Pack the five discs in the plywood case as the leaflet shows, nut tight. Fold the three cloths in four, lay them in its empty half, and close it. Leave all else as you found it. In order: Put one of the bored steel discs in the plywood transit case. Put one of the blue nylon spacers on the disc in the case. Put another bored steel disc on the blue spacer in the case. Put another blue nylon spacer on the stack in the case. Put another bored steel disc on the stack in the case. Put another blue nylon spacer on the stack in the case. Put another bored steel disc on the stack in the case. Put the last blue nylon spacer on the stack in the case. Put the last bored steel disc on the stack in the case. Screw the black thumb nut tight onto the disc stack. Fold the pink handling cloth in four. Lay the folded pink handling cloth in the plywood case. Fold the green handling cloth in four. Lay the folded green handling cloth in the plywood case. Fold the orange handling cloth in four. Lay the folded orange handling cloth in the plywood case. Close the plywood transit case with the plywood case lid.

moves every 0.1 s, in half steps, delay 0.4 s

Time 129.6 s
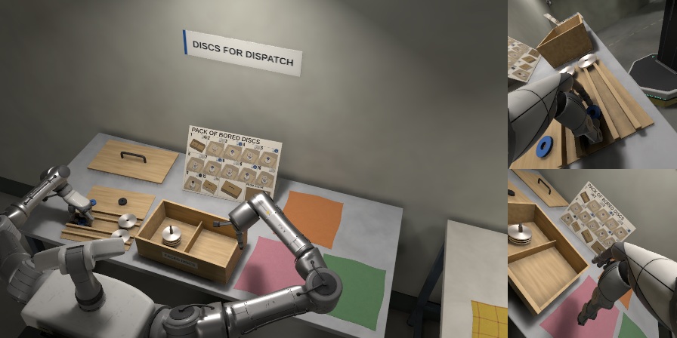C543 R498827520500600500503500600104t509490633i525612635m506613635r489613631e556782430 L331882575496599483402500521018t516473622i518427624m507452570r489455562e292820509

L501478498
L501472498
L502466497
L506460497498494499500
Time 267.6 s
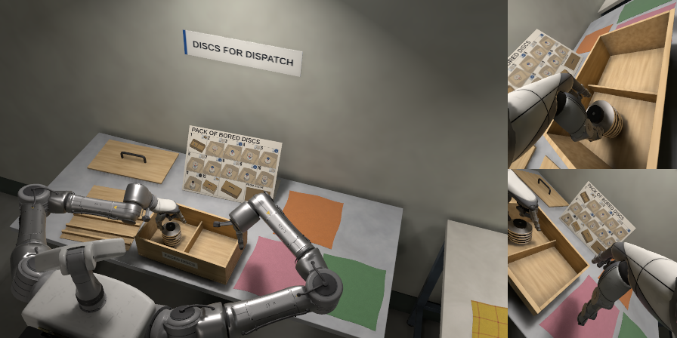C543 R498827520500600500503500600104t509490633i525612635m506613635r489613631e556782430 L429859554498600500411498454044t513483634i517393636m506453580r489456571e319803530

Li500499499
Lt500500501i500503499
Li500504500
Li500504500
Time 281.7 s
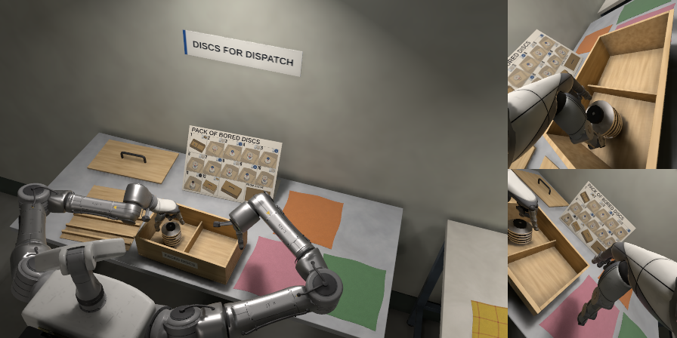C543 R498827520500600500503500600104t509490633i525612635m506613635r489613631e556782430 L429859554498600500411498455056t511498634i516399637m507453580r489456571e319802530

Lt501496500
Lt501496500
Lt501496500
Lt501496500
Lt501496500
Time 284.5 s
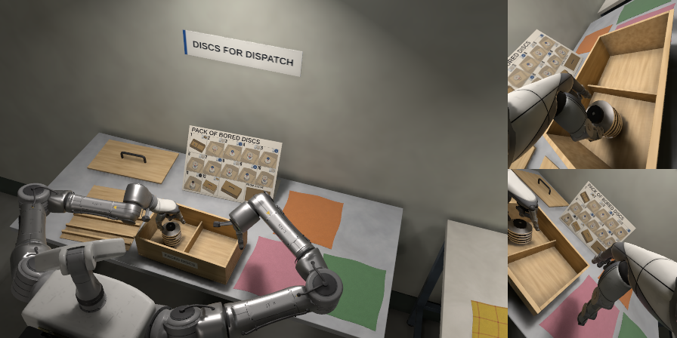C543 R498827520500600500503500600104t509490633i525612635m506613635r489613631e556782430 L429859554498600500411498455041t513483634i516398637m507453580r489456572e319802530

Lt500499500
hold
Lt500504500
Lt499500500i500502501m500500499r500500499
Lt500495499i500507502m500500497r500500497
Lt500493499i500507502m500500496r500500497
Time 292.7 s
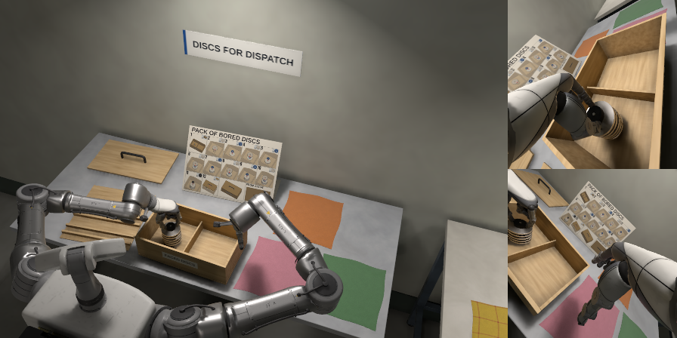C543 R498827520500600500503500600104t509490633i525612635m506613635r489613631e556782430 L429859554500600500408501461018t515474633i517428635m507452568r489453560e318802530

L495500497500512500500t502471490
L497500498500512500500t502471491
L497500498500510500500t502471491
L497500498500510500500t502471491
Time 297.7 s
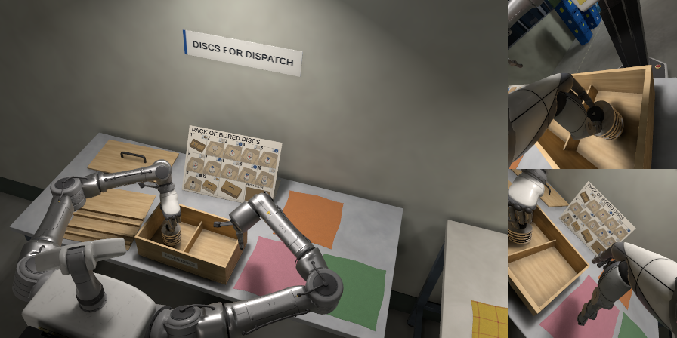C543 R498827520500600500503500600104t509490633i525612635m506613635r489613631e556782430 L429859553501600500466501594018t515474633i517428635m507452568r489453560e348798537

L497500501500524500500t501470491
L499500502500524500500t501470491
L499498502500524500500t501470490
L497498501502526501500t500471491
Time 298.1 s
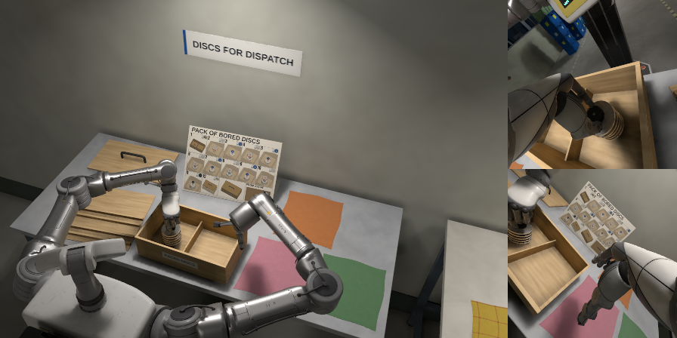C543 R498827520500600500503500600104t509490633i525612635m506613635r489613631e556782430 L429859553501600500483500599018t515474633i517428635m507452568r489453560e353798537

L497500501502526501500t500471491
L499498502500524500500t500471491
L500498500500524500500t500471491e533494498
L500500500502524501500t500471491e529478498
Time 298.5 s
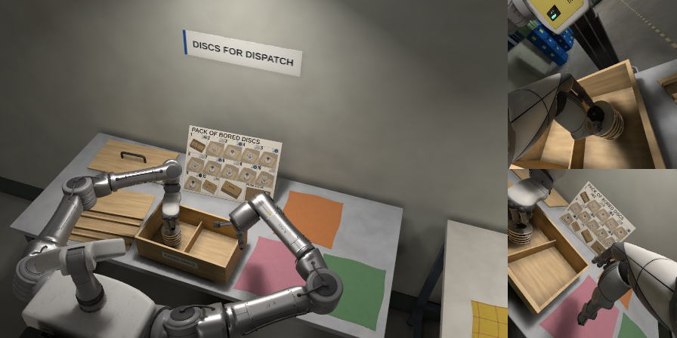C543 R498827520500600500503500600104t509490633i525612635m506613635r489613631e556782430 L429859553501600500501500600018t515474634i517428635m507452568r489453560e358798537

L500498500502524501500t500471491e531472499
L500498500500526500500t500471491e533472498
L499498502500526500500t500471491e532476497
L500498500500524500500t500471491
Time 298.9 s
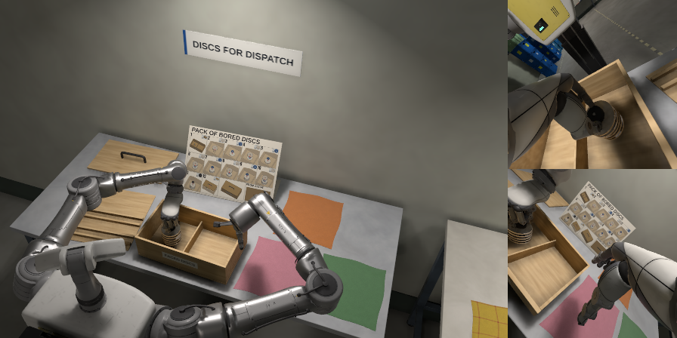C543 R498827520500600500503500600104t509490633i525612635m506613635r489613631e556782430 L429859553500600500519500598018t515474634i517428635m507452568r489453560e362796537

L500498500500522500500t500471491e524484495
Lt500471491
Lt500471490
Lt500471490
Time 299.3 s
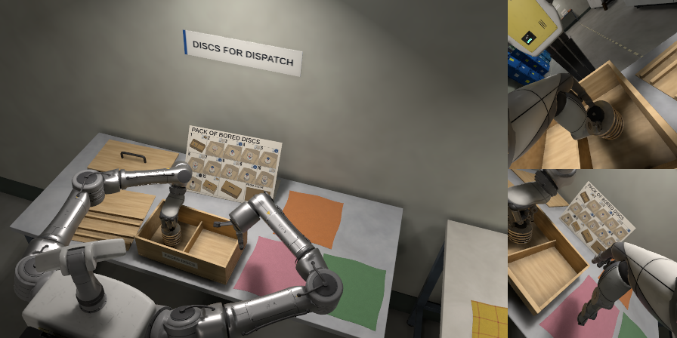C543 R498827520500600500503500600104t509490633i525612635m506613635r489613631e556782430 L429859553500600500536500593018t515474634i517428635m507452568r489453560e367791537

Lt500471491
L498498499t500471491
Lt500471491
Lt500471491
Lt500471491
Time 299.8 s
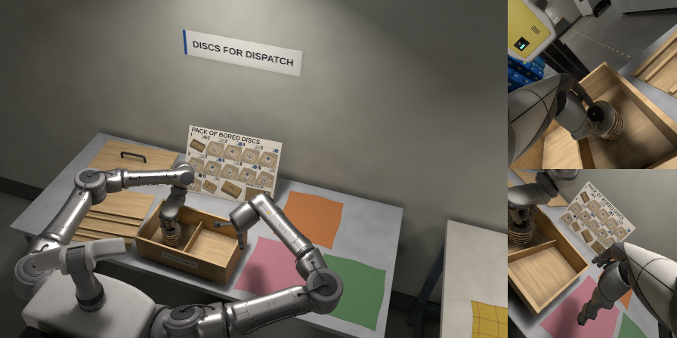C543 R498827520500600500503500600104t509490633i525612635m506613635r489613631e556782430 L428859553500600500541500591019t514475634i516428636m507452568r489453560e368789537

Lt500477494i504528490
Lt500492499i501510498
Lt500501500i500499500
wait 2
Lt500501500i501500500
Lt500503500i501498500
Lt499507500i500493500m500501504r500502503
Lt499506500i499491499m500502507r500503507
Lt499502500i499495499m500502508r500503507
Lm500500507r500501506
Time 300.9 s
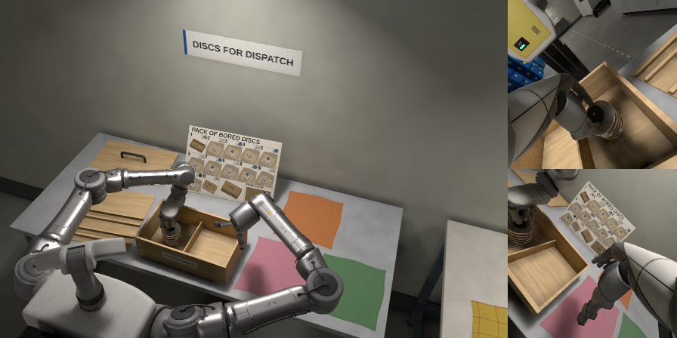C543 R498827520500600500503500600104t509490633i525612635m506613635r489613631e556782430 L429859554500600500541500591023t514477634i517424636m507452568r489453560e368789537

Lm500499505r500500504
Lr500500503
hold
Lm500500501
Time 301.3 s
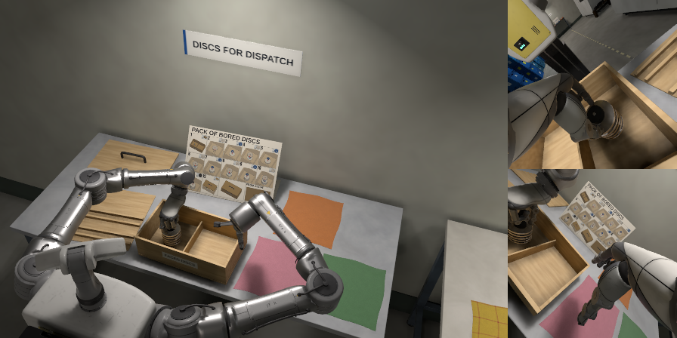C543 R498827520500600500503500600104t509490633i525612635m506613635r489613631e556782430 L429859554500600500541500591030t513482634i516417635m507454577r489456568e368789537

hold
L497498498500498500500
L498498499501486498500
L498500499503470499500
L498500499500462500500
L498498499500462500500
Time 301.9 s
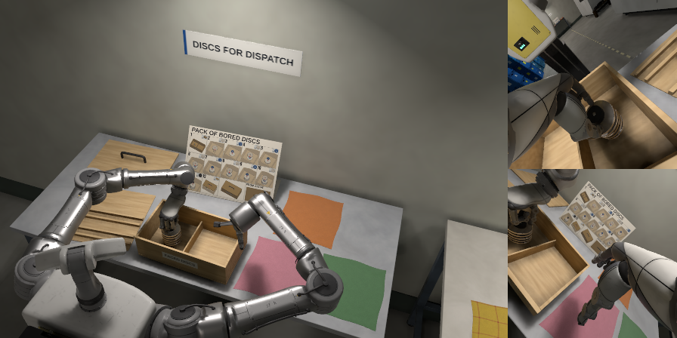C543 R498827520500600500503500600104t509490633i525612635m506613635r489613631e556782430 L429859554500600500541500591030t513481634i516417635m507453580r489456571e368789537

L498498499501462498500
L497498498501462498500e473498503
L497498498499462497500
L497498498498462499500
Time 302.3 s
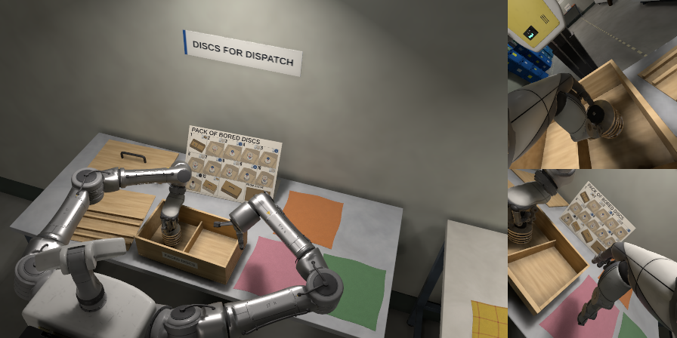C543 R498827520500600500503500600104t509490633i525612635m506613635r489613631e556782430 L429859554500600500521500598030t513481634i516417635m507453580r489456571e364790537

L498498496498464499500
L498498499501462498500e469496501
L498498499501462498500
L497498498499462497500
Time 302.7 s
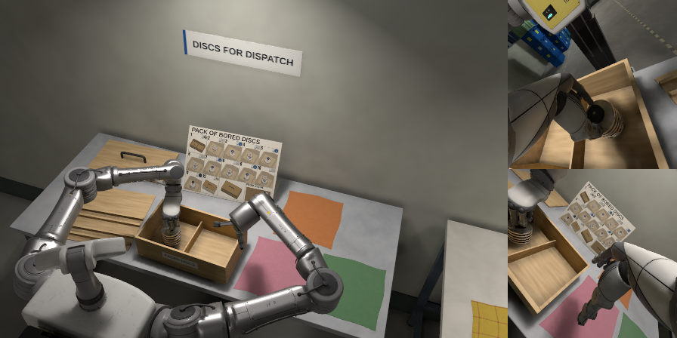C543 R498827520500600500503500600104t509490633i525612635m506613635r489613631e556781430 L429859554500600501493499600030t513481634i516417635m507453580r489456571e357789538

L497498498499462497500
L498498499500462500500
L498498499500464500500e470492499
L498498499499464497500
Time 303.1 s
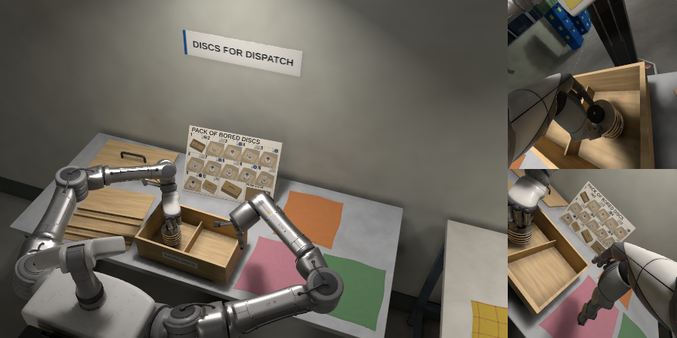C543 R498827520500600500503500600104t509490633i525612635m506613635r489613631e556781430 L429859554500600501465499594030t513481634i516417635m507453580r489456571e349788538

L498498499499462497500
L497498498501462498500
L497498498501462498500e471488497
L499498497501462498500
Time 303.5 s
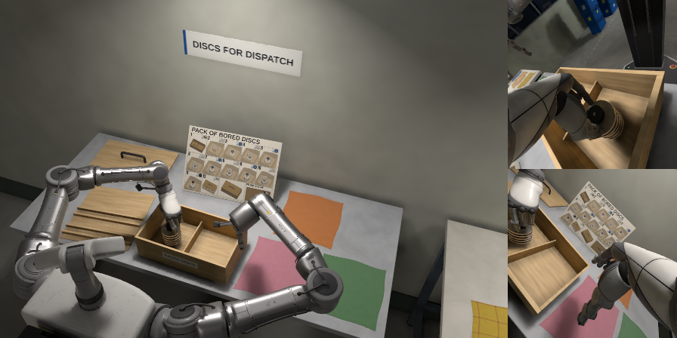C543 R498827520500600500503500600104t509490633i525612635m506613635r489613631e556782430 L429859554499600500441499581030t513481634i516417635m507453580r489456571e342787537

L498498499501462498500
L497498498500464500500
L498498499500462500500e484476496
L499498497501462498500
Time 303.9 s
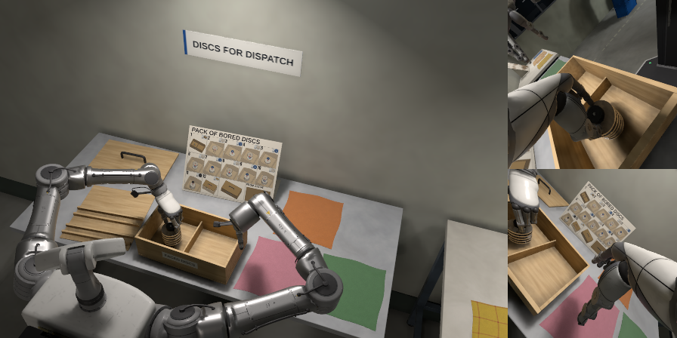C543 R498827520500600500503500600104t509490633i525612635m506613635r489613631e556782430 L429859554500600500421500561030t513481634i516417635m507453580r489456571e335784536

L499498497501462498500
L497498498501462498500
L498498499501464498500e496468495
L498500499500464500500
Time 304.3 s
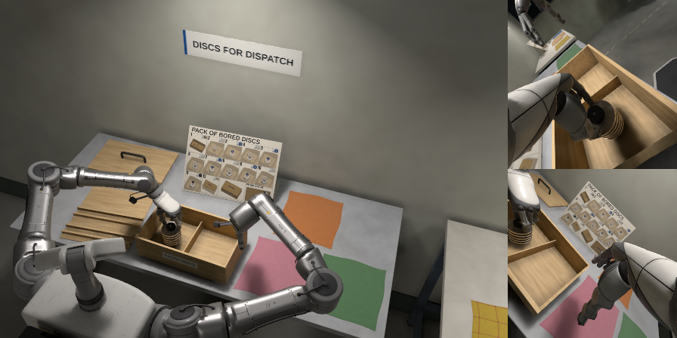C543 R498827520500600500503500600104t509490633i525612635m506613635r489613631e556782430 L429859554499600500407499536030t513481634i516417635m507453580r489456571e330778535

L498500499500462500500
L499498497501462498500
L498498496501462498500
L498500496501462498500
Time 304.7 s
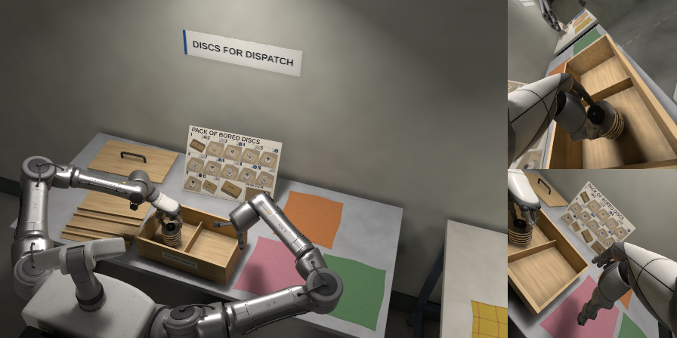C543 R498827520500600500503500600104t509490633i525612635m506613635r489613631e556782430 L429859554500600500400500510030t513481634i516417635m507453580r489456571e328771534

L498500499501462498500
L498498499501462498500
L499498497501462498500
L498500499500462500500
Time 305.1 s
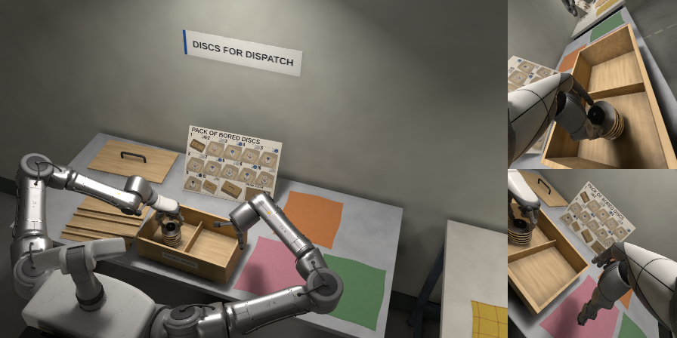C543 R498827520500600500503500600104t509490633i525612635m506613635r489613631e556782430 L429859554500600500402500482030t513481634i516417635m507453580r489456571e324774533

L499500497500462500500
L500498500500462500500
L498498499500462500500
L499500497500462500500
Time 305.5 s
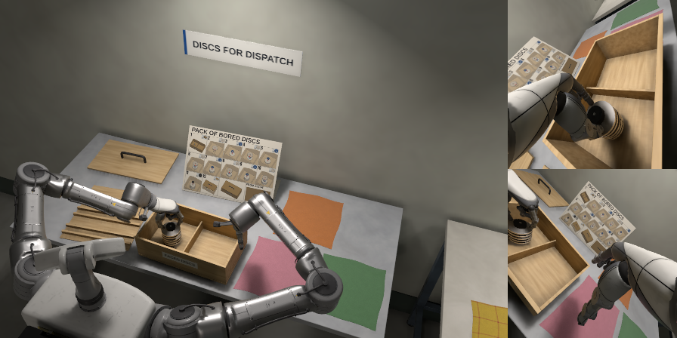C543 R498827520500600500503500600104t509490633i525612635m506613635r489613631e556782430 L429859554500600500410500455030t513481634i516417635m507453580r489456571e322783532

L499500497503462499500
L499500497502462501500e524512507
L499498497500462500500
L501498498500466500500
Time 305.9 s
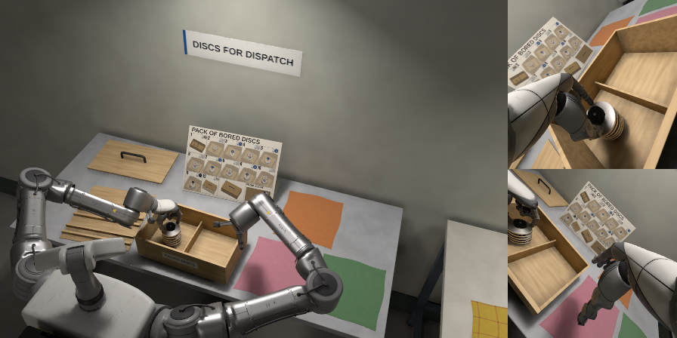C543 R498827520500600500503500600104t509490633i525612635m506613635r489613631e556782430 L429859554500600500427500432030t513481634i516417635m507453580r489456571e323788533

L498498499502478501500
hold
hold
hold
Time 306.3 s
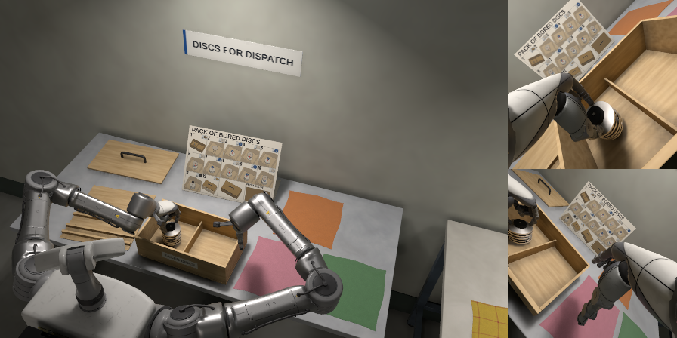C543 R498827520500600500503500600104t509490633i525612635m506613635r489613631e556782430 L429859554501600500448501414030t513481634i516417635m507453580r489456571e328791534

Lt500499500i500501500
L498500499t501496500i500504500
hold
Lt501496500i500504500
Lt500497500i500504500
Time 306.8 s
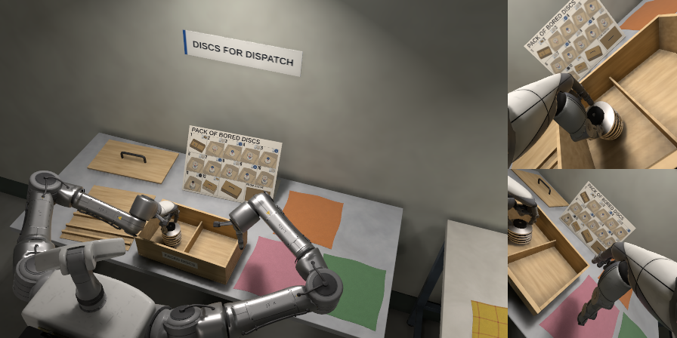C543 R498827520500600500503500600104t509490633i525612635m506613635r489613631e556782430 L429859554500600501454501411030t513481634i516417635m507453580r489456571e329791535

Lt500502500
Li500503500
Li500503500
Li500503500
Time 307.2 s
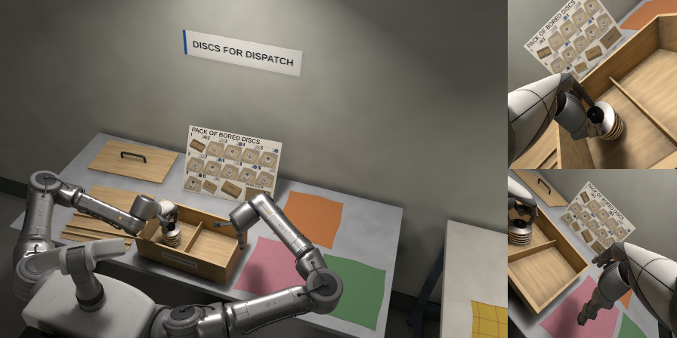C543 R498827520500600500503500600104t509490633i525612635m506613635r489613631e556782430 L429859554500600501454501411024t514477634i516422635m507453580r489456571e329791535

Li500503500
Li500503500
Lt500499500i500499500
Lt501491499i501507498m500500499r500500499
Lt502479496i503519495m500500497r500500497
Lt503469491i504529489m500500496
Lt503468490i505531488r500500497
Lt503467490i505531488m500500497r500500497
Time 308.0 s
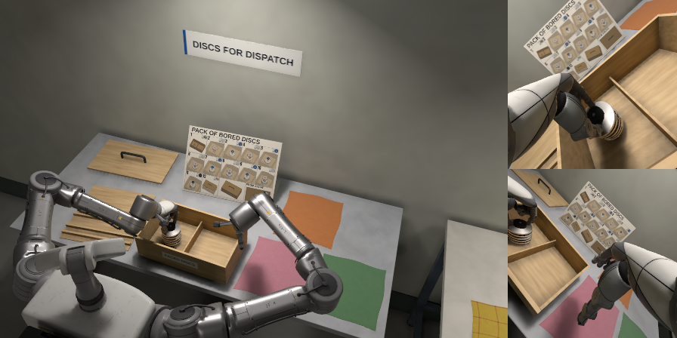C543 R498827520500600500503500600104t509490633i525612635m506613635r489613631e556782430 L429859554500600501454501411023t514479634i517426635m507453580r489456571e329791535

Lt503467490m500500497r500500497
Lt503467489m500500497r500500497
Lt503467489i503531487m500500497r500499497
Lt503468489m500500497r500499497
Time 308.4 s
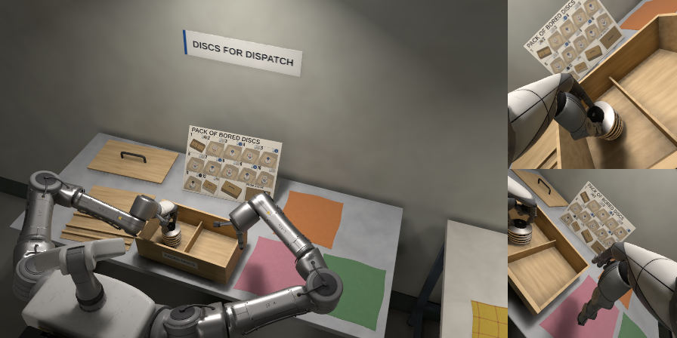C543 R498827520500600500503500600104t509490633i525612635m506613635r489613631e556782430 L429859554500600501454501411018t514475634i516429635m507453576r489456567e329791535

L500498496500502500500t503468489m500500497
L500498496497510501500t503468489m500500497r500499498
L501498494497520501500t504468489m500499497
L501498494498524499500t504468489r500499499
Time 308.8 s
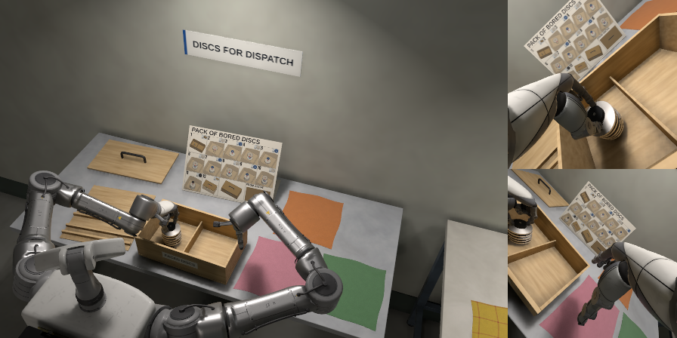C543 R498827520500600500503500600104t509490633i525612635m506613635r489613631e556782430 L429859554500600501454501411018t514475634i520429635m507453572r489456563e328791535

L501498494498524499500t504468489m500499499r500499499
L501498494500524500500t504468489
L501498494500524500500t504468489
L501498494498524499500t504468489e492484498
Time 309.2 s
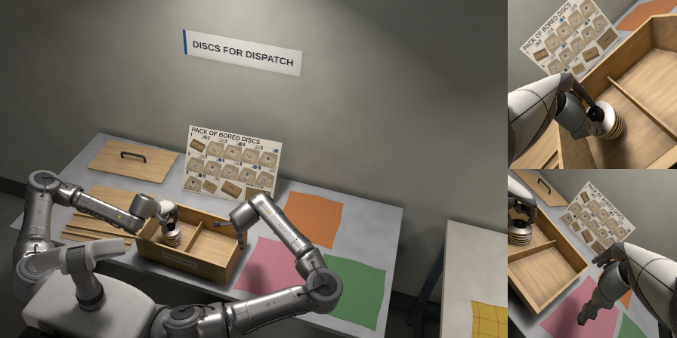C543 R498827520500600500503500600104t509490633i525612635m506613635r489613631e556782430 L429859554500600500446500416018t514475634i519428635m507452568r489454561e326790534

L500498496498524499500t504468489
L500498496500526500500t504468489
L501498494500526500500t504468489
L501498494498524499500t504468489
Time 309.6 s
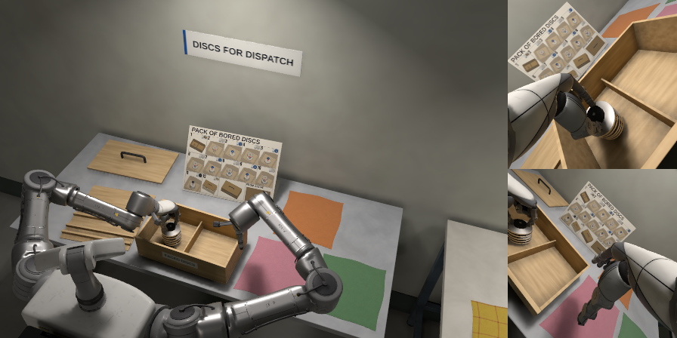C543 R498827520500600500503500600104t509490633i525612635m506613635r489613631e556782430 L429859554500600500432500426019t514475634i519429635m507451568r489454560e324788533

L500498496498524499500t505468489
L499498495500524500500t505468489
L501498494500524500500t505468489
L500498496500524500500t505468489
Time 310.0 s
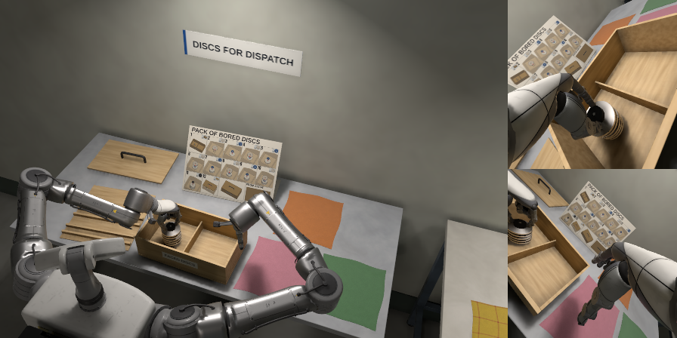C543 R498827520500600500503500600104t509490633i525612635m506613635r489613631e556782430 L429859554500600500420500440019t514475634i519429635m507451568r489454560e322785533

L499496495498524499500
L499498495498524499500
L500498496500524500500
L500496496500524500500
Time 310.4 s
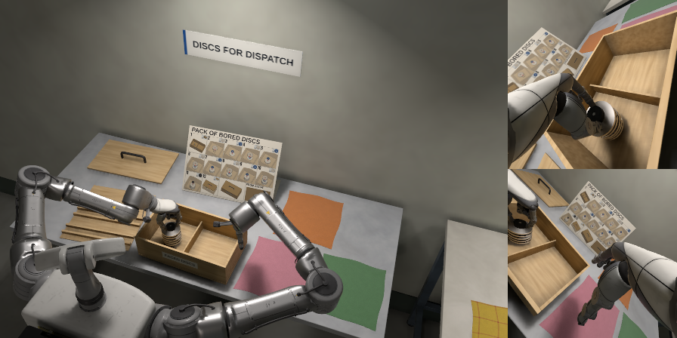C543 R498827520500600500503500600104t509490633i525612635m506613635r489613631e556782430 L429859554500600500411500454019t514475634i519429635m507451568r489454560e322782533

L500496496500524500500e521464503
L499498495500524500500
L499498495500526500500
L499498495500524500500
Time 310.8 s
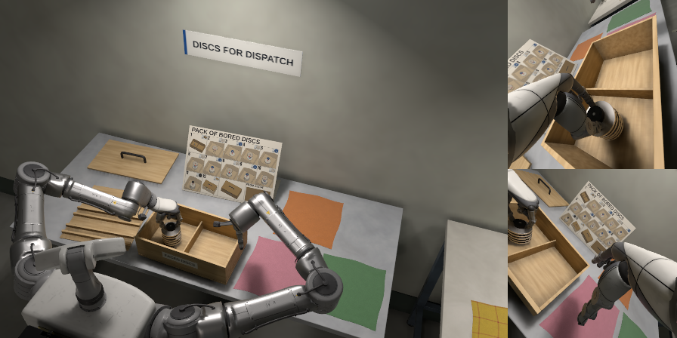C543 R498827520500600500503500600104t509490633i525612635m506613635r489613631e556782430 L429859554500600500404500471019t514475634i519429635m507451568r489454560e323778533

L499498495499524502500
L500498496499524502500
L500498496499524502500
L499496495500524500500
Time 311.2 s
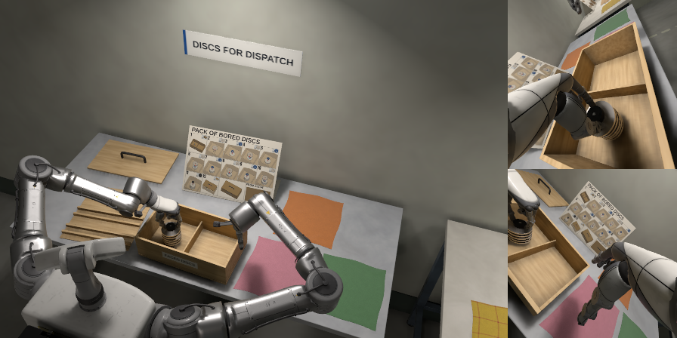C543 R498827520500600500503500600104t509490633i525612635m506613635r489613631e556782430 L429859554501600500401501489019t514475634i519429635m507451568r489454560e327770533

L499498495500524500500
L498498496500524500500
L499496495500524500500
L499498495499524502500
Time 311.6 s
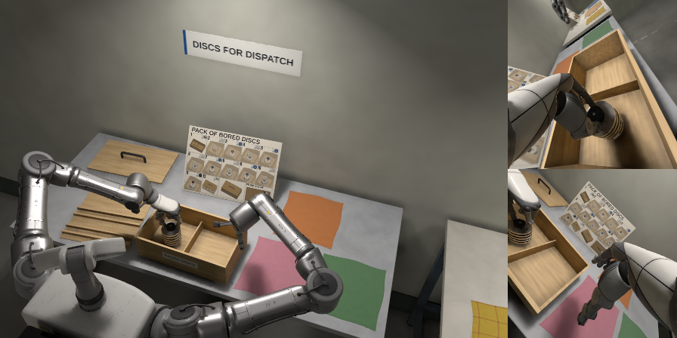C543 R498827520500600500503500600104t509490633i525612635m506613635r489613631e556782430 L429859554500600499400500506019t514475634i519429635m507451568r489454560e329770533

L499498495499524502500
L499496495500524500500
L498498496500524500500e518518505
L498498496500524500500t507467489
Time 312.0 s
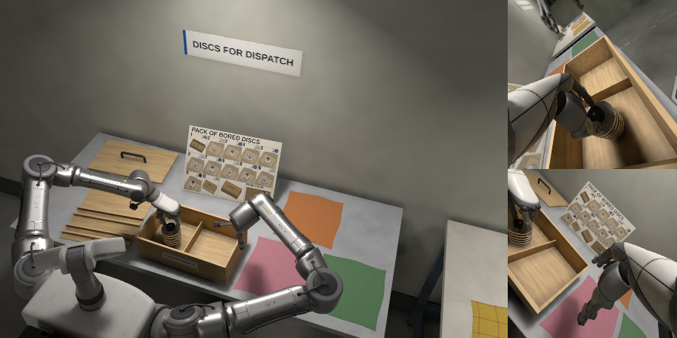C543 R498827520500600500503500600104t509490633i525612635m506613635r489613631e556782430 L429859554501600500403501523019t514475634i519429635m507451568r489454560e330775534

L498496496499524502500
L499498497499524502500
L499498497500524500500t508467489
L498496496500524500500t508467489
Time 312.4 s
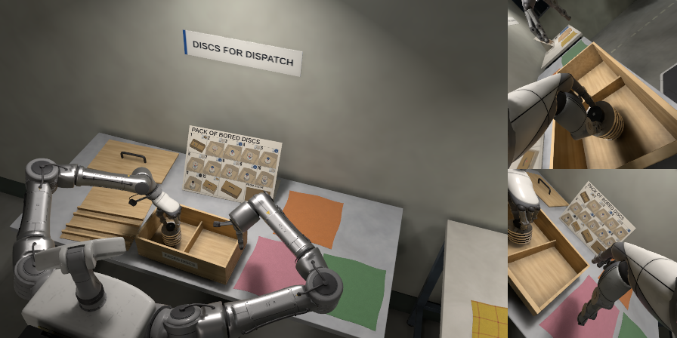C543 R498827520500600500503500600104t509490633i525612635m506613635r489613631e556782430 L429859554501600500408501540019t514475634i519429635m507451568r489454560e332778535

L498498496500524500500t508467489
L499498497500524500500t508467489
L498498496500524500500t508467489
L498498496501524503500t509467489
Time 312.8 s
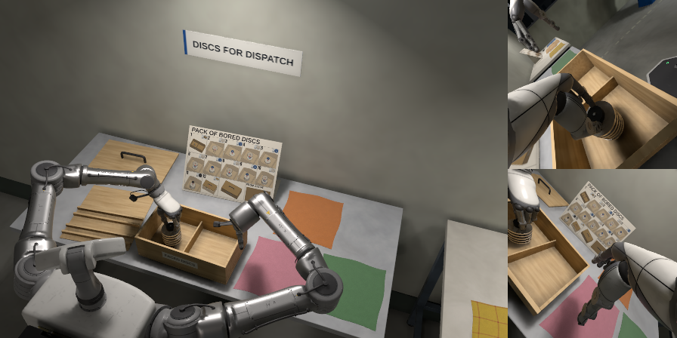C543 R498827520500600500503500600104t509490633i525612635m506613635r489613631e556782430 L429859553501600499417501556019t514475634i519429635m507451568r489454560e335782536

L499498497501522503500t509467489e532506505
L499496497500522500500t509467489
L498496496500524500500t509467489
L498498496500524500500t509467489
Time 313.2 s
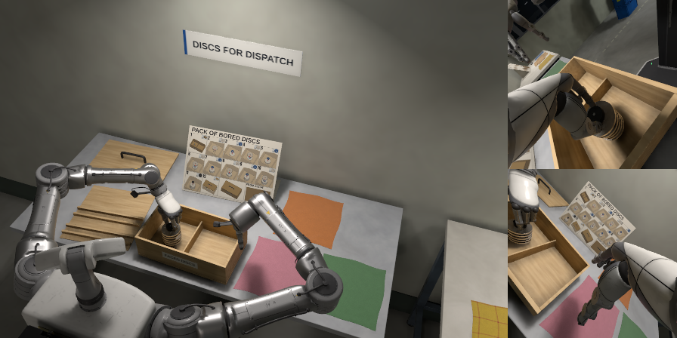C543 R498827520500600500503500600104t509490633i525612635m506613635r489613631e556782430 L429859553501600499428501570019t514475634i519429635m507451568r489454560e339785537

L499498497502524501500t509467489
L499496497502524501500t509467489
L499496497499524502500t509467489
L498498499499524502500t510467489
